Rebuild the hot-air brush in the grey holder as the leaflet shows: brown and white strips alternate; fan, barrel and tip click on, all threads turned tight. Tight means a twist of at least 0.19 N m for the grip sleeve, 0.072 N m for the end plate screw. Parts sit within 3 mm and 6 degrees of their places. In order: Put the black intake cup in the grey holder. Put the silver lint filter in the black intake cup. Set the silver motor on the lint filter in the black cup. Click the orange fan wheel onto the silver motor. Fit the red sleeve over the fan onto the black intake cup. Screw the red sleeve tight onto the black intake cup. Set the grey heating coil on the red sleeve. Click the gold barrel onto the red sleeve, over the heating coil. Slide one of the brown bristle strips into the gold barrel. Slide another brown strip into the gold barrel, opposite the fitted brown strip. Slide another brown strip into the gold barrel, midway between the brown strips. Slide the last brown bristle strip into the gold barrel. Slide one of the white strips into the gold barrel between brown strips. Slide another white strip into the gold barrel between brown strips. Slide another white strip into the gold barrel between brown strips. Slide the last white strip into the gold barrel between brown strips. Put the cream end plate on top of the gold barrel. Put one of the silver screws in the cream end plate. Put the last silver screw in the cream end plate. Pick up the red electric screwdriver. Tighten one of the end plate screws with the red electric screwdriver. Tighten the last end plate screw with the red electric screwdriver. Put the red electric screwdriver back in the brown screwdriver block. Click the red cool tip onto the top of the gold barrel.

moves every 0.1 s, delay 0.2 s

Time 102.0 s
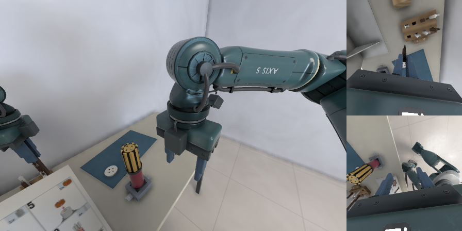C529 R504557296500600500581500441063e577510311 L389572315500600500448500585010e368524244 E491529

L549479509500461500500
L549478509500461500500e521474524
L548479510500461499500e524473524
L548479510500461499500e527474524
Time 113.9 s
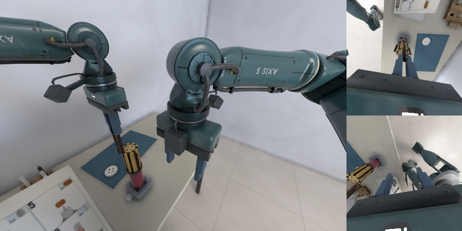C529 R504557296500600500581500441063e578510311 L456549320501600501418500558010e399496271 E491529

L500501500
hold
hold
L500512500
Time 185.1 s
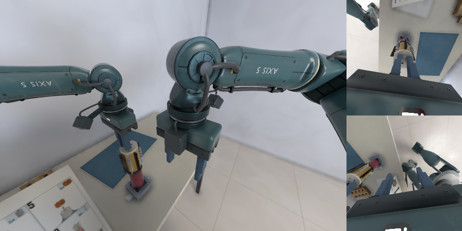C529 R504557296500600500581500441063e577510311 L458566323500600500419500558016e396510280 E491529

L492486501
L478486502500500500503
L464493504500499500500
L454504504
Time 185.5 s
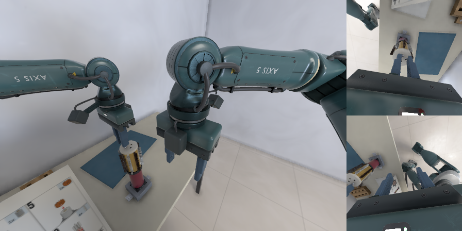C529 R504557296500600500581500441063e577510311 L455562323500600500419500558016e396509279 E491529

L449514505500499500500
L446517505e474514478
L446517505500499501500
L447515505500499501500
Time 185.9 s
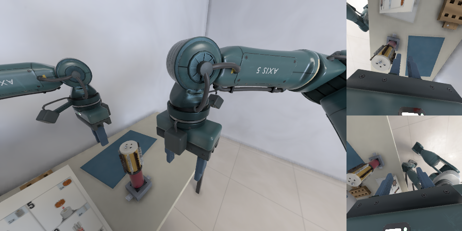C529 R504557296500600500581500441063e578510311 L436564325501600500418500557019e386513272 E491529

L448516505500499500500
L447517505500499500500
L447517505
L447516505500499501500
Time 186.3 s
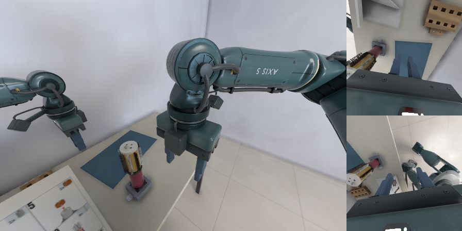C529 R504558296500600500581500441063e577510311 L413572327501600500417500556019e377520263 E491529

L447516505500498500500e492509488
L447517505e494507490
L450521506
L456530505500499501500
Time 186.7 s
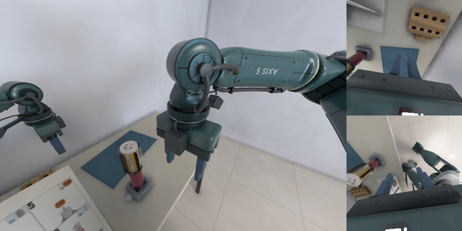C529 R504557296500600500581500441063e578510311 L391578328501600500416501554019e372525256 E491529

L467540503
L482549502500499500500
L493553501501499500500
L499555501501499500500
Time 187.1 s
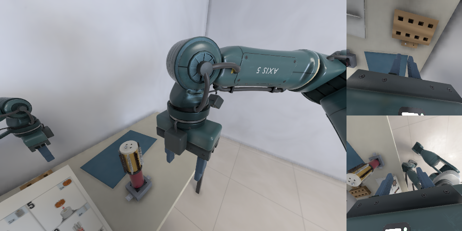C529 R504557296500600500581500441063e578510311 L374592329500600499416501554019e370530255 E491529

L501551500
L501544500500499500500e503512507
L501530500e503507507
L501513500
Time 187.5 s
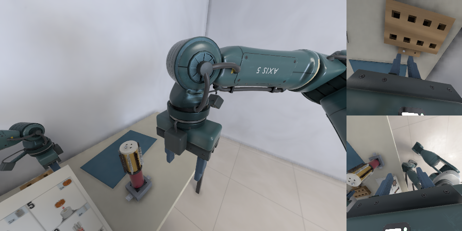C529 R504557296500600500581500441063e578510311 L373614330500600500415500553019e370538257 E491529

hold
hold
hold
L499510501
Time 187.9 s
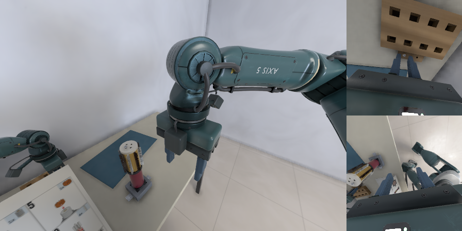C529 R504557296500600500581500441063e577510311 L373620329500600500415500552019e371540259 E491529

L499518501500500500481
L500516500
hold
hold
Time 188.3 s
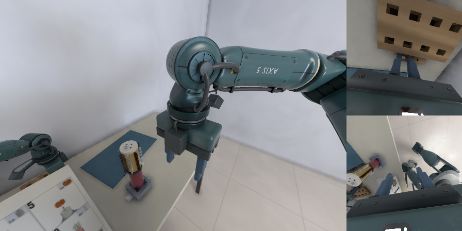C529 R504557296500600500581500441063e578510311 L373625330500600500415500552013e372541260 E491529

hold
hold
L500492501
L501482500
L510469500
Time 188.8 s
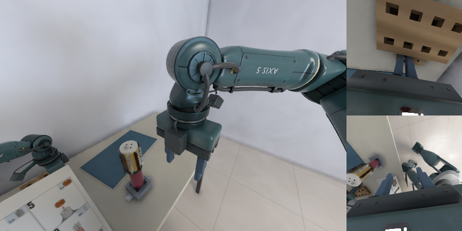C529 R504557296500600500581500441063e577510311 L373625330500600500415500552008e372542260 E491529

L521462499
L532461498500501500500
L539465497
L542467497500501500500e503484503
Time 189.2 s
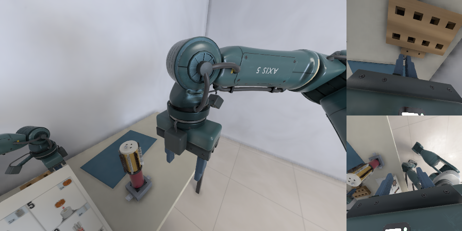C529 R504557296500600500581500441063e578510311 L376616330500600500415500552008e371538258 E491529

L542467498
L543468497499501500500
L543468497
L543468498500501500500
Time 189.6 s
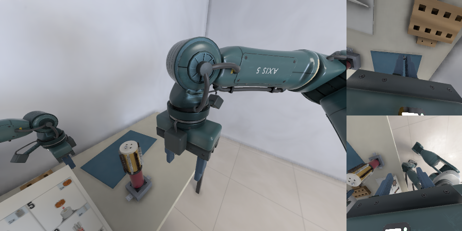C529 R504557296500600500581500441063e577510311 L394599329500600501415499553008e372531258 E491529

L542467498500501500500
L542467498e514481515
L542468497499501500500e516480516
L543468498e518479516
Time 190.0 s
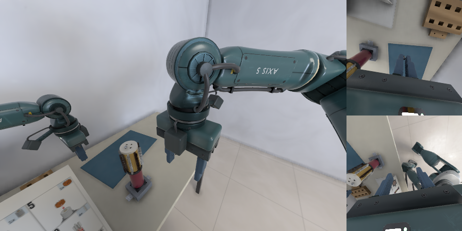C529 R504557296500600500581500441063e577510311 L412586328500600501416499554008e375526263 E491529

L543468498500501499500
L542468498500501499500
L542468498500501500500
L542468498500501500500
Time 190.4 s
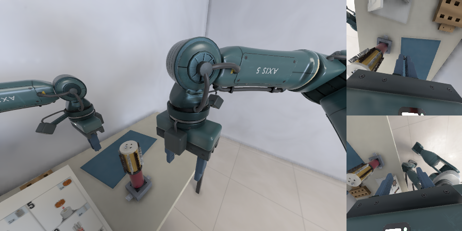C529 R504557296500600500581500441063e577510311 L431572328500600500417500555008e383517270 E491529

L543469498500501500500
L544477497500501500500
L542489498500501500500
L529508499
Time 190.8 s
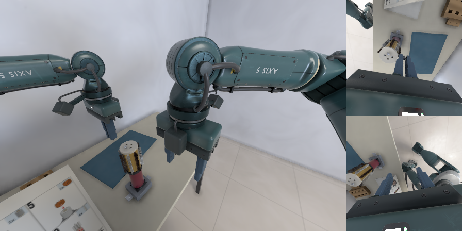C529 R504557296500600500581500441063e577510311 L449558327500600500418500557008e393509277 E491529

L514522499500501499500e506504507
L503520500
hold
hold
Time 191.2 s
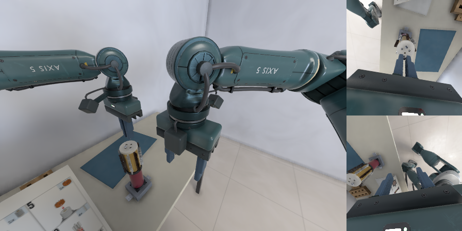C529 R504557296500600500581500441063e577510311 L461559327500600500418500558008e401507282 E491529

hold
L499503501
L498506503
L498506503
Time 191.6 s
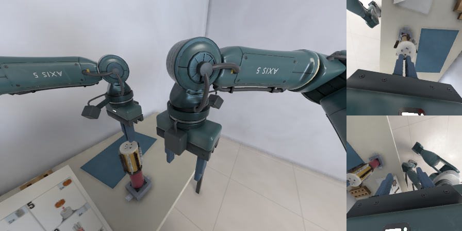C529 R504557296500600500581500441063e577510311 L461562327500600500418500558008e401508282 E491529

L499505501
L499504500
L500505500
L500503500
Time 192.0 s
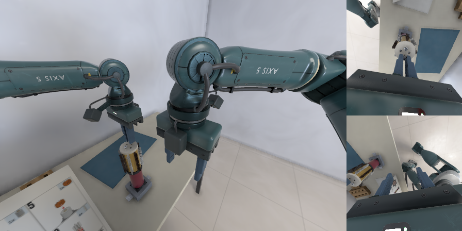C529 R504557296500600500581500441063e577510311 L461564328500600500418500558008e400509283 E491529

hold
hold
L500502500
L500503500
L500503500
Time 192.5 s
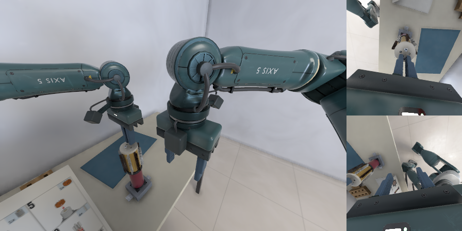C529 R504557296500600500581500441063e577510311 L461565328500600500418500558008e400510283 E491529

hold
hold
hold
hold
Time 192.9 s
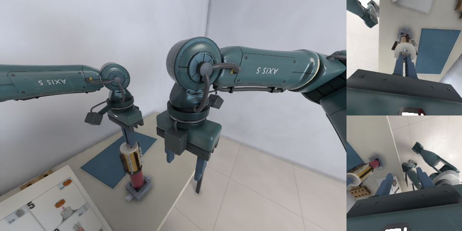C529 R504557296500600500581500441063e577510311 L461566328500600500418500558008e400510283 E491529

L500500500500500500510
L500500500500500500508
hold
hold
L500496500
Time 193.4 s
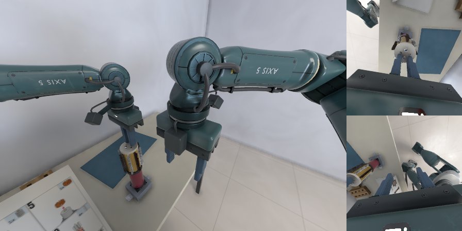C529 R504557296500600500581500441063e577510311 L461566328500600500418500558016e400510283 E491529

L500490500
L500482500
L500475500
L500474500
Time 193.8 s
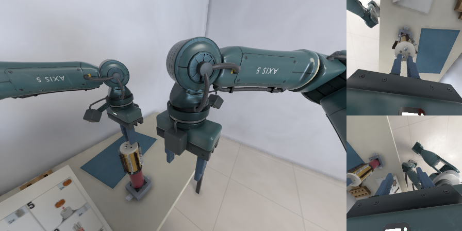C529 R504557296500600500581500441063e577510311 L461563328500600500418500558016e400509283 E491529

L500478500
L500485500
hold
hold
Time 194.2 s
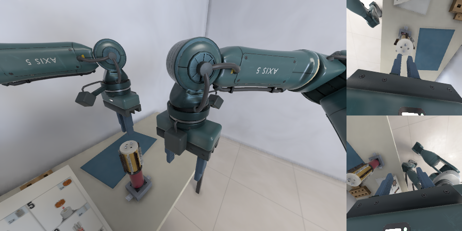C529 R504557296500600500581500441063e577510311 L461553328500600500418500558016e401506282 E491529

hold
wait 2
B492502501
B477506501
B461511501
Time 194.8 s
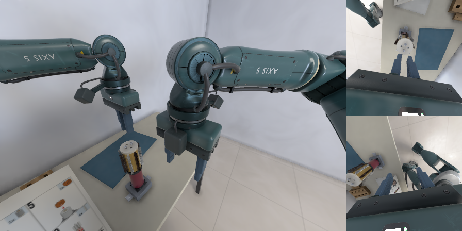C529 R504557296500600500581500441063e577510311 L461553328500600500419500558016e402505282 E491529

B450514502
B446515502
B447514502
B455512501
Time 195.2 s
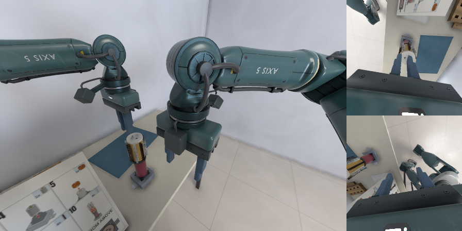C529 R504557296500600499581500441063e577510311 L461553328500600500419500558016e402505282 E491529

L500500501 B468509501
B484505501
hold
hold
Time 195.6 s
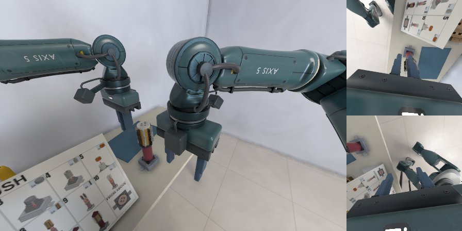C529 R504557296500600500581500441063e577510312 L461552328500600501419500558016e402505282 E491529

hold
hold
hold
hold
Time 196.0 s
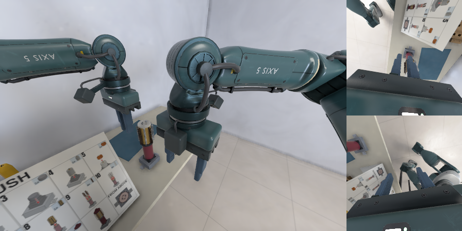C529 R504557296500600500581500441063e577510311 L461553328500600500418500558016e401505281 E491529

hold
R500497500 L500497500
R500492500e500492500 L500491500e500492500
R500484500e500483500 L500484500e500483500
R500477500e500477500 L500478500e500478500
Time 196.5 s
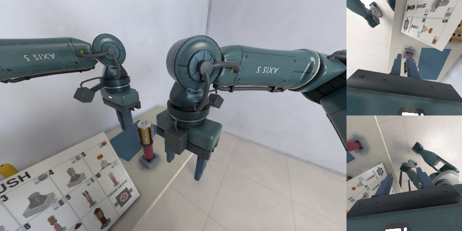C529 R504557296500600500581500441063e578510311 L461552328500600500418500558016e402505281 E491529

R500473500e500476499 L500473500e501476499
R500475500e500477499 L500474500e501477499
R500478500e500479500 L500478500e500479500
R500480500e500480501 L500481500e500480500
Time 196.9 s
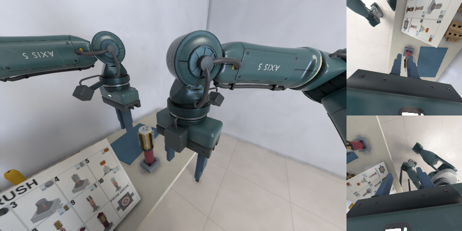C529 R504556296500600500581500441063e578509310 L461551328500600500418500558016e402505281 E491529

R500479500e500479500 L500479500e500479500
R500480500e500479500 L500479500e500479500
R500479500e500479500 L500479500e500479500
R500480500e500480500 L500480500e500480500
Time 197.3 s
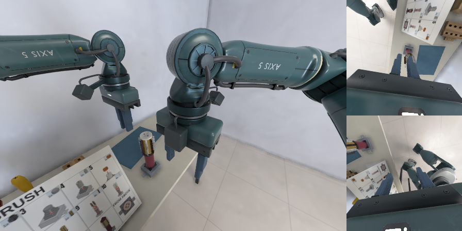C529 R504555296500600500581500441063e577510310 L461551328500600500418500558016e402506281 E491529

R500481500e500480500 L500481500e500480500
R500485500e500482501 L500485500e499481501
R500492500e500488502 L500492500e499487501
hold
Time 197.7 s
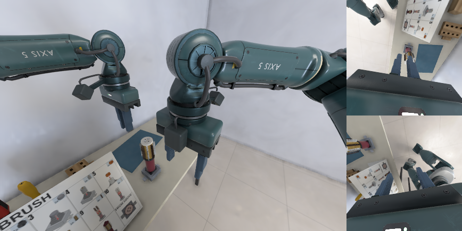C529 R504556296500600500581500441063e577510310 L461551328500600500419500558016e402506281 E491529

R500500500
hold
hold
hold
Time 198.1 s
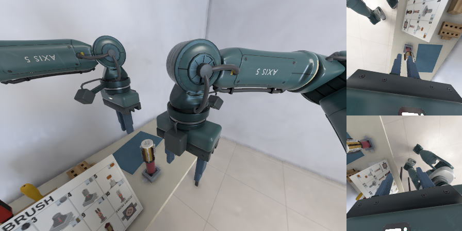C529 R504558296500600500581500441063e578510311 L461553328500600500419500558016e401505281 E491529

E508510
E523529
E536544
E535543
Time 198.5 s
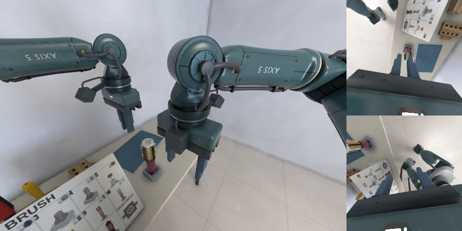C530 R505557296500600500580500440063e579509310 L462552328500600500419500559016e402505283 E492530

hold
hold
hold
hold
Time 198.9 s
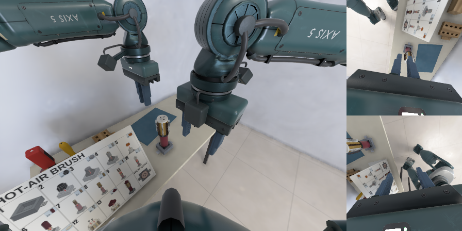C539 R513554296500600500572500430063e588506301 L475549334500600500427500569016e410502296 E500540

hold
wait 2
R503508511497485502521 L483506498500494500540
R507517522494470505500 L465512497500487500540
R510523530491461505500 L454517497500483500540
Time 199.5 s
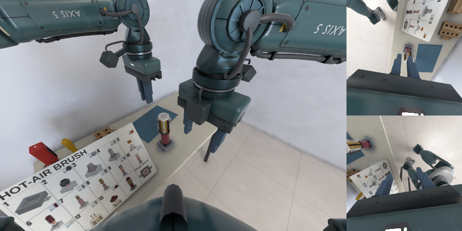C540 R514554297500600499573500431063e589506300 L475549334500600500428500569017e410502297 E500540

R511523531490458504500 L452518496500482500500
R512524531490457503500 L451518495500481500500
R513524531490457501500e493522509 L450518495500481500500
R514524531489456499500e484504509 L450518496500482500500
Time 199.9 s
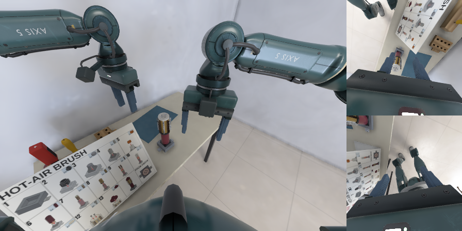C540 R518563309498599484598499481084e592520304 L456556332500600501413500549053e396506290 E500540

R514524532490456497500e478488508 L450518496500482500500
R515523532491456496500e472479508 L450518496499481501500
R516523533491457494500e467477507 L450518495499481501500
R517523535492457493500e462481508 L451518496500481500500
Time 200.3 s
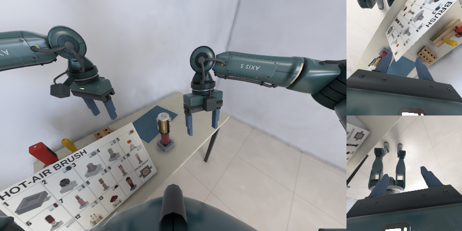C540 R524574322514595471590500543084e587524307 L435564330501600501403501524062e382513279 E500540

R515523536494457491500e461486507 L451518496500482500500
R513520537496456490500e463494507 L450517496500482500500
R508517537497456489500e467501506 L450518496500481501500
R497512536498456489500 L451518496500481501500
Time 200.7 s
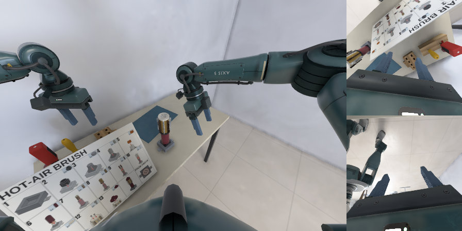C540 R530582334538589474556500583084e572517310 L416571328501600500400501500062e372521267 E500540

R485506535500456488500 L451518496500482500500
R472498533502456488500 L450518496500482500500
R461493531504456489500 L450518496500481501500
R454489529506456489500 L450518496500481501500
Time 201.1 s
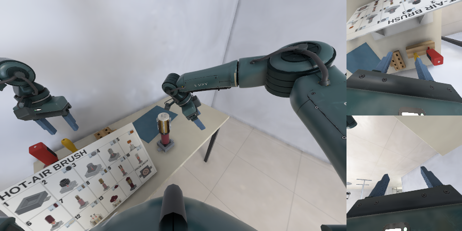C540 R528588351561579507488500599084e558518313 L393580325501600500405501470062e367528256 E500540

R450488528507456490500 L450518496500481500500
R449490524509456491500 L450518497500482500500
R451494519510456492500 L452518497500482500500
R454499512511456494500 L458515497500484501500
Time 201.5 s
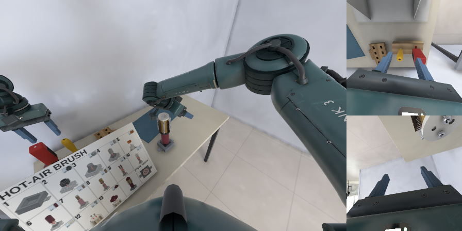C540 R511584362556570545438500578084e544516311 L374587323500600500415500447062e365534249 E500540

R457503507511457496500e505494499 L467512497500488501500
R463506501510462498500 L482506499501493501500
R472507498508470499500 L494502500
R484504497505483500500
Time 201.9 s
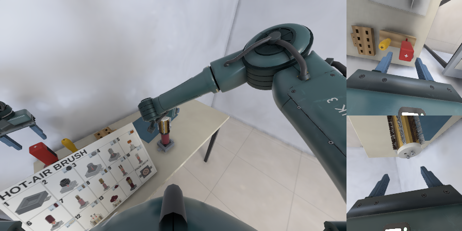C540 R490584368517555582402500520084e542512310 L355594321500600499430500429062e365536247 E500540

hold
R499500500500499501500
hold
hold
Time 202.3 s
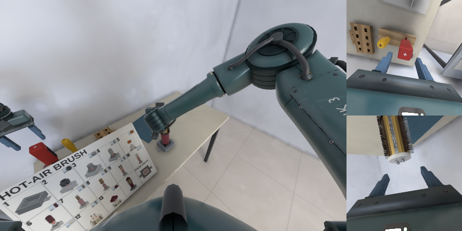C540 R484586367499550587400500499084e544512310 L355594321500600500431500428062e364536247 E500540

hold
hold
hold
L500500501
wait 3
R502508500 L500510498500501499500
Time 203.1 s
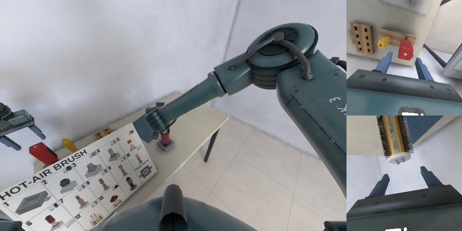C540 R484586367499550587400499499084e544512310 L355594321500600500431500428062e364536247 E500540

R503517500500500499500 L499520497
R502522500 L499528497500501499500
R500519500500500500460 L500530499
R500512500500500500460 L500529500
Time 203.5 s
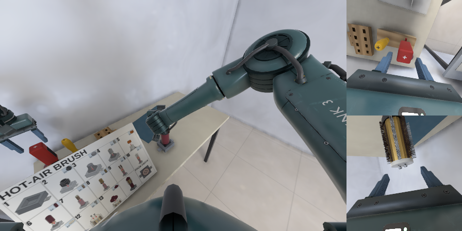C540 R485590367499550587400500499084e544514310 L355599321501600500430501429062e364536246 E500540

R501505501500500500460 L500524500500500500500
R500501500500500500460 L500515500
R500500500500500500460
R500500500500500500490
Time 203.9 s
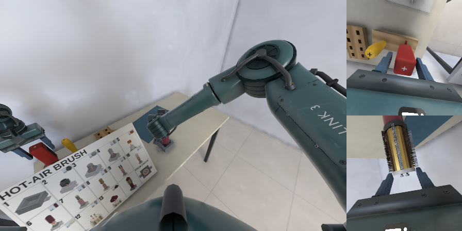C540 R485594367499550587400500499058e542518311 L354610320501600500430500429062e365537248 E500540

R500500500500500500490 L500499500500500500460
R500500500500500500490 L500500500500500500460
L500500500500500500460
L500500500500500500460
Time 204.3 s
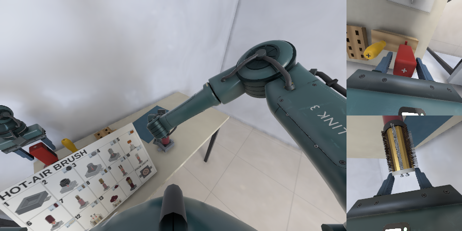C540 R485594367499550587400500499056e542518311 L354611320501600500430501429057e365537248 E500540

L500500500500500500460
L501500500500500500490
L501500500500500500490
L500500500500500499490
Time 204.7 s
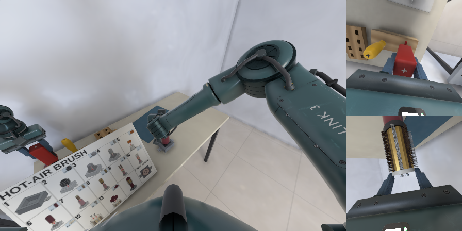C540 R485594367499550587400500499056e542518311 L354611320500600500430500429042e365537248 E500540

hold
hold
L501500500500500500500
hold
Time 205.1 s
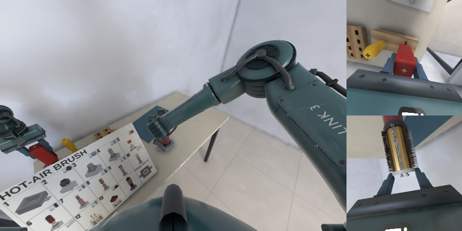C540 R485594367499550587400500499056e542518311 L354611320501600500430500429042e365537248 E500540

hold
hold
L500484500
L500468500
L500456501
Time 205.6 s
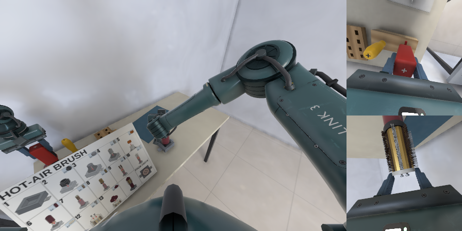C540 R485594367499550587400500499056e542518311 L354611320500600500430500429042e365537248 E500540

L499452501500501500500
L499447501500508501500
L499443500500515501500
L500442500500519501500
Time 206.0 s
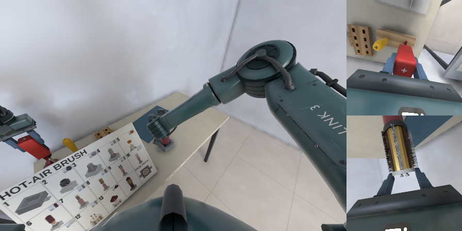C540 R485594367499550587400500499056e543518311 L355595321501600500429501429042e364536246 E500540

L500443502500519500500e503486510
L501446511500521500500e505480520
L503451522500523500500e510474529
L506465536500524501500
